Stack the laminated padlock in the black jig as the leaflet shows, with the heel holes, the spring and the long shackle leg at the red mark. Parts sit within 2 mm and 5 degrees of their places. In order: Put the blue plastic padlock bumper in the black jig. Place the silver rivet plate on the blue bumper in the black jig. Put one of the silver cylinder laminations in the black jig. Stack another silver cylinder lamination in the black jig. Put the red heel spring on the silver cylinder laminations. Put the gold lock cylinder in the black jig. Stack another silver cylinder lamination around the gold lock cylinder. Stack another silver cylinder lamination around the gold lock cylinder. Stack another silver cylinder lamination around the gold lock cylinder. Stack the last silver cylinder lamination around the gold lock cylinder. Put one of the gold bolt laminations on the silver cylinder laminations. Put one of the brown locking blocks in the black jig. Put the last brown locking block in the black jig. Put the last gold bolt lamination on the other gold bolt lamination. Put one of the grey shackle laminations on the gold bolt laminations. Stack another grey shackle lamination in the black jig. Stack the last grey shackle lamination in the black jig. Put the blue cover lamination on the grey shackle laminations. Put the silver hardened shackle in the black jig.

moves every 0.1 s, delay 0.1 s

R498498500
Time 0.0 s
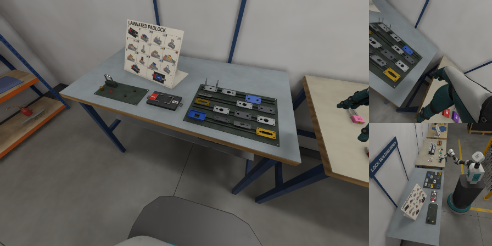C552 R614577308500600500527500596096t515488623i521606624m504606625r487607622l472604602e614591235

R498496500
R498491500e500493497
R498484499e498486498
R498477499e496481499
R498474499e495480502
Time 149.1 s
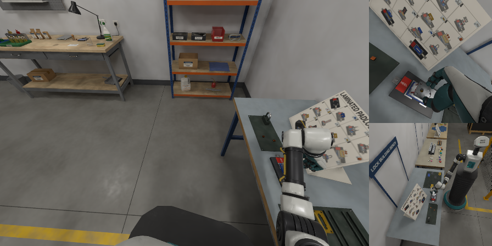C547 R631651322481598501598519494027t515524624i524566626m507566626r490543556l478542551e577622256

hold
R499499499500500499500
R499501500499501498500
R498503500499501498500
R498503501
R499504500500500499500
R499504499
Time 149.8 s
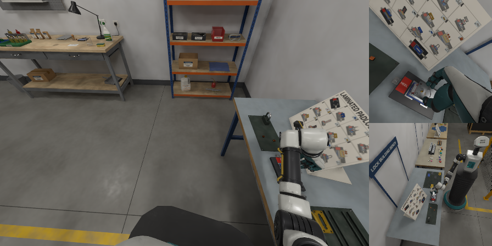C547 R631653323483599500598517493027t515524624i524566626m507566626r490543556l478542551e575622257

R499504499m499493497
R499504499
R499504499500501500500
R499504499500502500500
R499503499500503500500
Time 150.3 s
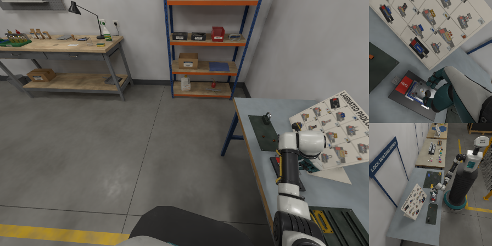C547 R632656323484599501598516492027t515524624i524565626m506566625r490543556l478542551e575623256

R499503499
R499503499501502500500
R499504499
R499504499500501500500
R498504499
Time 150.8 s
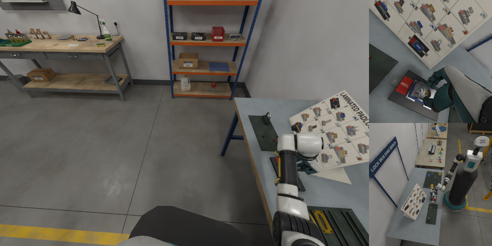C547 R632659323483599502598517489027t514524624i524565626m506566625r490543556l478542551e574623256

R499503499
R499502499
R499500499
R499500499
R499500500
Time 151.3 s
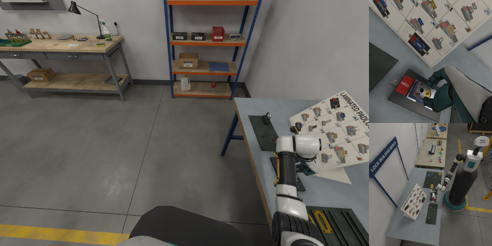C547 R632661323483599502598517488027t515524624i524565626m506566625r490543556l478542551e574623256

R498500500
R498499500
R499499499
R499499499
hold
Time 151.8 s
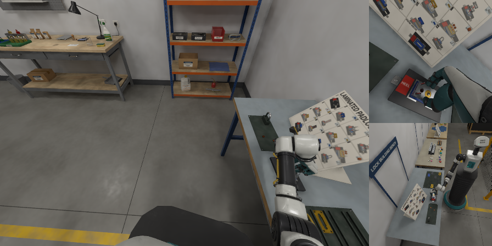C547 R632662323483599502598517488027t515524624i524565626m506566625r490543556l478542551e574623256

hold
R499497499t503516496i499493498m500495498
Rt501506499i500497500m500498500
R499496499t500499500i500501500m500501500
Rt500497500i500503500m500503500
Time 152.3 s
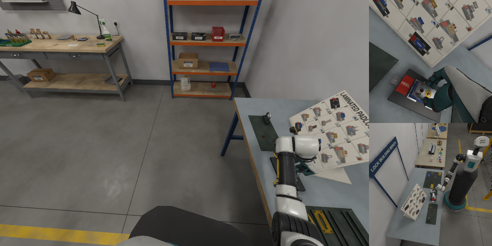C547 R632662323483599502598517488028t515524624i524566626m506566625r490543556l478542551e574623256

R499496500t500495500i500505500m500505500
R498494500t500488500i500515500m500513500r500500503l500499501
R498489499t500492500i500512499r500498506l500498505
R499482499r500499503l500499504
R499473500r500498505l501499506
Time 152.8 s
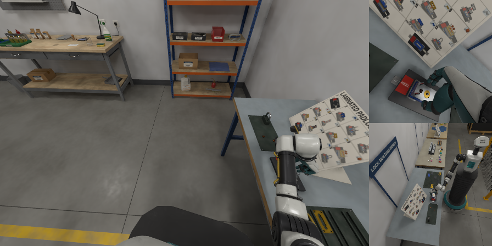C547 R631659322483599502598517488051t514513624i524580626m506579625r490542560l478540554e575623256

R499468500r500499504
R499470499r500498503l501499504
R499477499r500500502
R498487499r500500502
hold
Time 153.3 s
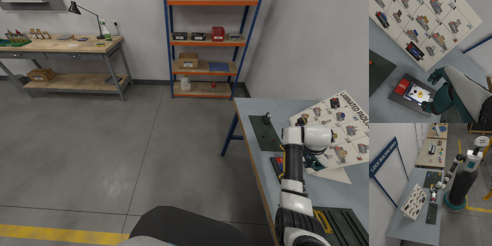C547 R632646323484599502598517488053t514513624i524581625m506580625r490540565l479539559e577621259

hold
hold
R500499496t501504500i500498500m500498500
R500499491500499499500t501508499i500496500m500496499r500500498l500501498
R502501483500499498500t500503500i500498500m500498500r500500499l500501500
R503503477500499497500t500498500i500501500m500501500r500500501
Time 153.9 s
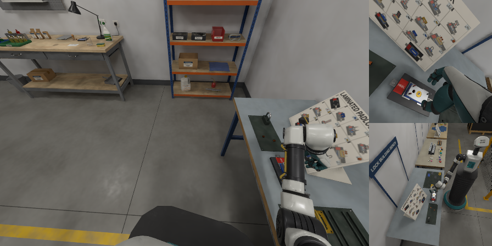C547 R632646320484599501598516489045t515518624i524578625m506578625r490540565l479539559e577622255

R504507470500500497500r500500501l500500501
R505510464500499497500i500501500
R506513456500499496500
R507514452500499496500
R507515450499499495500
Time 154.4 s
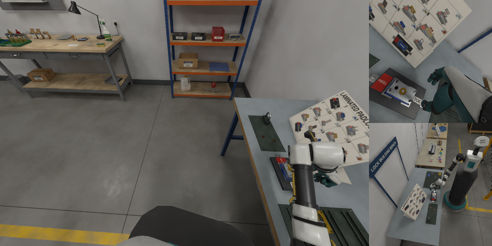C547 R635652302490600501599510490050t515515624i524579625m506579625r490540566l478540560e583627231

R508515450499498495500
R506517454500499496500
R505517461500499497500
R504516469500499497500
R504514476
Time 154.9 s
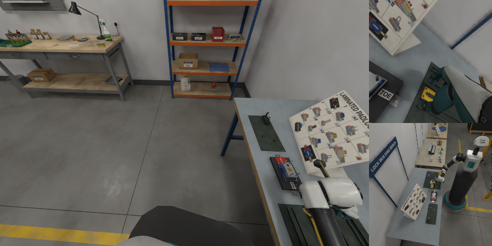C547 R639661279498600500600502492050t515515624i524579625m506579625r490540566l478539560e591620202

R503510483499500498500
R502506489
R500502495
hold
hold
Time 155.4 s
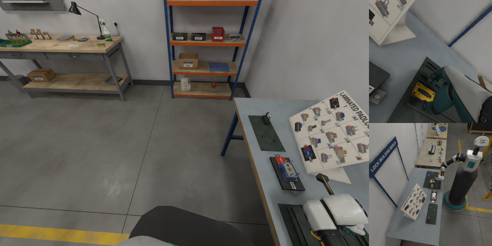C547 R641665272500600500600500493050t515515624i524579625m506579625r490540566l478539560e592617196

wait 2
R499499500
hold
R500502501
R500505501
R500508501
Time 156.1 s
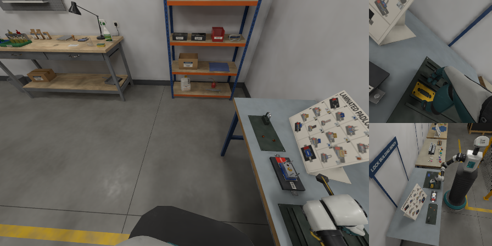C547 R641666272500600500600500493050t515515624i524579625m506579625r490540566l478540560e592617196

R499510500
R499509500
R499506500500499500500
R498506500
Rm501501502
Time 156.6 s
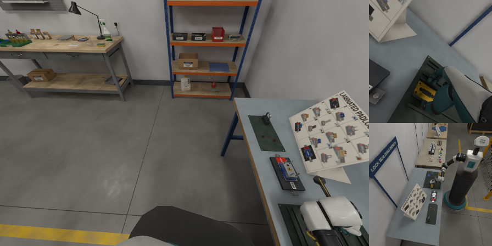C547 R642669272501600500600499494049t515515624i524579625m506579624r490540566l478539560e590619197

hold
hold
Rt500512500i500488500m500490501
hold
Rt500512500i500488500m500489501
Rt500499500i500500499m500489501
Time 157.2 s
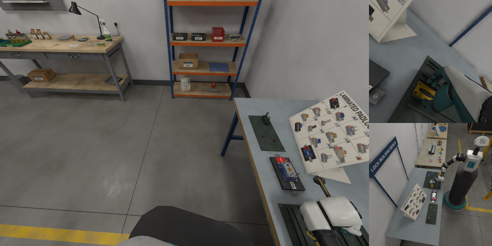C547 R642669273501600500600499494037t515520625i524575626m506569625r490540566l478540560e590619197

Rt501506499i499494499m500502500l500500499
Rt501512497i499491498m500501498r500500497l500500497
Rt502518496i499488498m500500497l501500497
Rr500500497
Rt502517496r500500497l501501498
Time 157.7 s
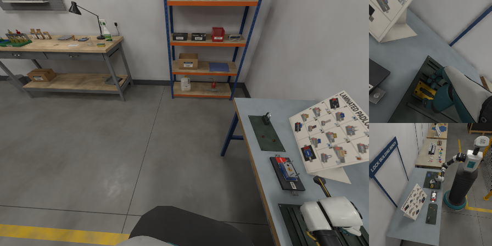C547 R642669273501600500600499493035t514521624i524577626m506566623r490540563l479540557e590619197

Ri499487498l501500498
Rr500500497l500500498
Rr500500497l500500498
hold
Rr500501498l500501498
R499502500
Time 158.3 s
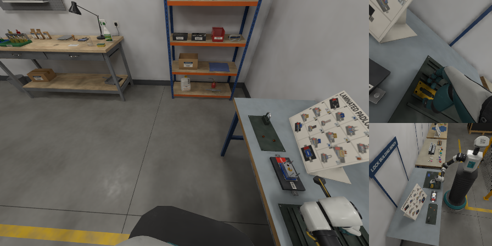C547 R642669273501600500600499493035t514521624i524577626m506566623r490540558l479540553e590619197

R499494500
R499483500r500501499l500501499
R499470501
R498468501500500500500t500507499i500494499m500496500r500501499
R498473500t499493504i501500502m500500503r500499509l501497508
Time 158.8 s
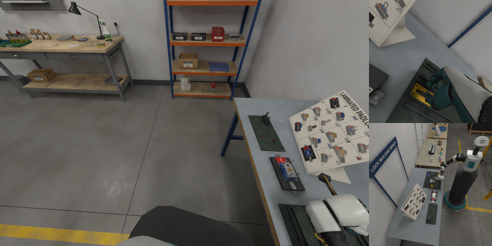C547 R641660272500600500600500493011t516538621i523563624m506565623r490542557l478542551e597612194

R499485500t499493504i501500502m500500503
Rt499495503i500499501m500498502
R499499502t500505499i500497499m500497499r500500501l500500501
Rt500501500i500499500m500498500
Rt500499500r500500501l500500501
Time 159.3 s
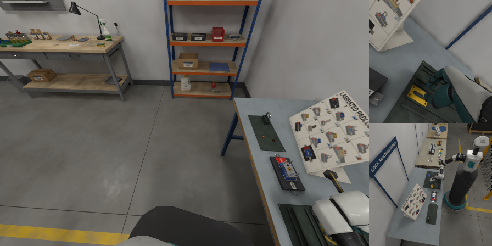C547 R641657272500600500600500493013t515534624i524562625m506562625r490540565l479539559e600609194

Rt500494500i500503500m500503500l500500501
R499497501t500484500i500515500m500514500
R499495501t500482500i500518500m500518500
R499491501i500513500m500513500
R499488501
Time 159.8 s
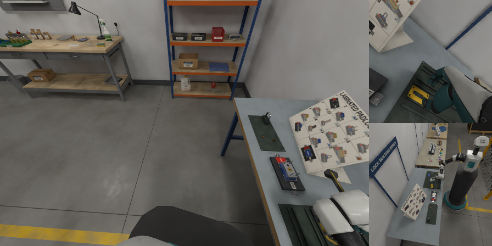C547 R641655272500600500600500493049t515516624i524579625m506579625r490540566l479539560e601607194

R499489501
R499491501
R499494501
hold
hold
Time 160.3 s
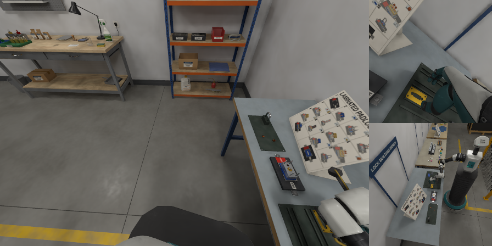C547 R641651272500600500600500493052t515513624i524580625m506580625r490540566l479539560e605602193

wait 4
R499499502
R499499503
hold
hold
hold
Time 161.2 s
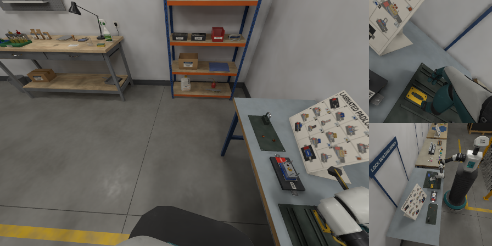C547 R641652273500600500600500493052t515513624i524580625m506580625r490540566l479539560e605603193

R499501501
R499504501
R498510501
R498517502
R498522502
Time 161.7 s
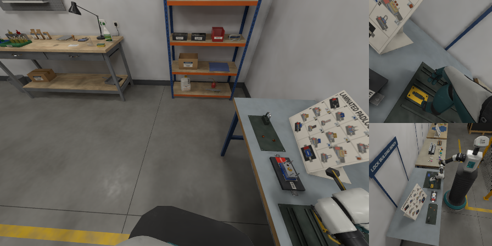C547 R641656273500600500600500493052t515513624i524580625m506580625r490540566l479539560e600610195

R498523502
R498518501500499500500
R498513501
R499506501
hold
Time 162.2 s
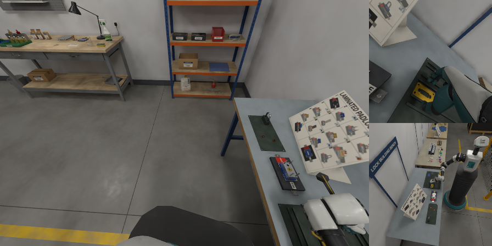C547 R640665273500600500600500494052t515513624i524580625m506580625r490540566l479539560e593617196

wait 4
R499498500t500502500i500499500m500499500
R500497500t500501500
hold
R500498500
R499499500500501500500
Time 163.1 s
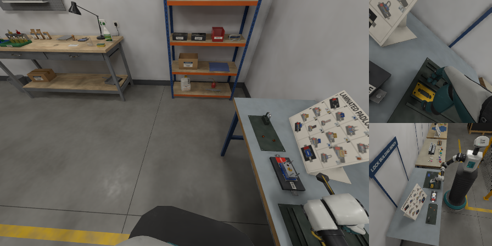C547 R641665273500600500600500494050t515514624i524579625m506579625r490540566l479539560e593616196

R499500500
R500501500
R500501500
hold
hold
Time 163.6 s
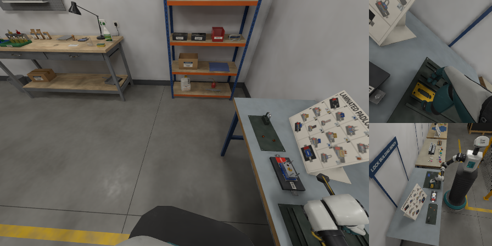C547 R641665273500600500600500493050t515514624i524579625m506579625r490540566l479539560e593617196

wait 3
R499502500
R499505500
R499508500
R499510501500500499500
R499509501
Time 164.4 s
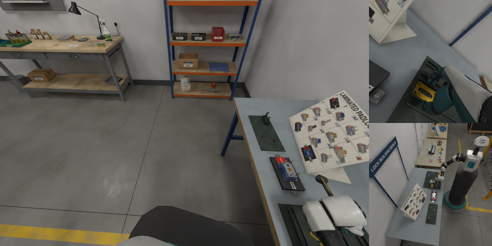C547 R641667272500600500600500493050t515514624i524579625m506579625r490540566l479539560e591618196

R499507501
hold
Rm501501502
Rm501501502
hold
Rm501502503
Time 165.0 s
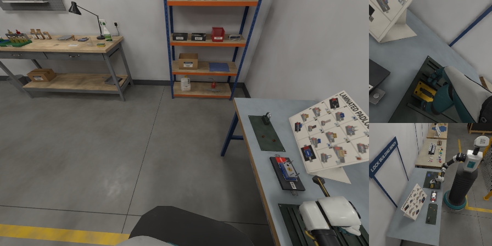C547 R642669273502600500600498493050t515514624i524579625m506578624r490540566l479539560e589620198

R498503500
R498500500m501503503
R499496501
R499492501m501503502
R499488501m500501500
R499484500m500499499
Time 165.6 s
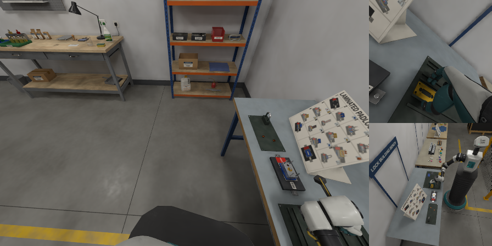C547 R641667272501600500600499493051t515514624i524579625m507581627r490540566l479539560e591618196

R498482501
R498479501
R499479501m499499499
R500481501
R499487501
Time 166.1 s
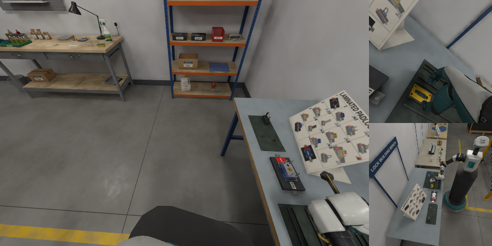C547 R641658272501600500600499493050t515514624i524579625m506579625r490540566l479539560e599610194

R499493501
hold
hold
hold
B500501495
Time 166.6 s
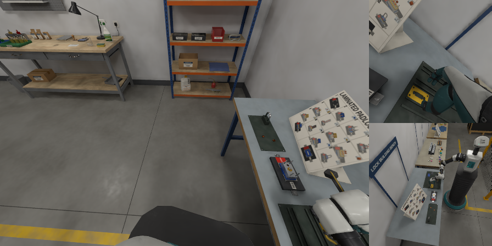C547 R641656272500600500600500493050t515514624i524579625m506579625r490540566l479539560e600608194

B499504481
B498507463
B497510450
B496511446
B497511449
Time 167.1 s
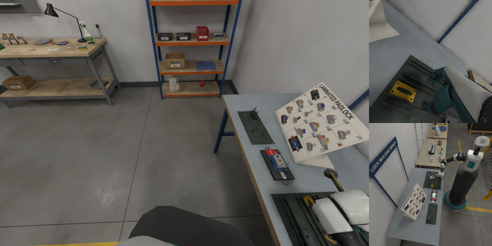C547 R641656272500600500600500493050t515514624i524579625m506579625r490540566l479539560e600609194

B498508462
B499504482
hold
hold
hold
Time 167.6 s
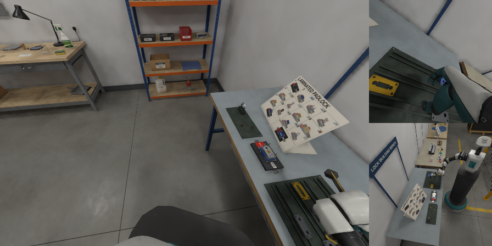C547 R641656272500600500600500493050t515514624i524579625m506579625r490540566l479539560e601608194

hold
hold
hold
hold
hold
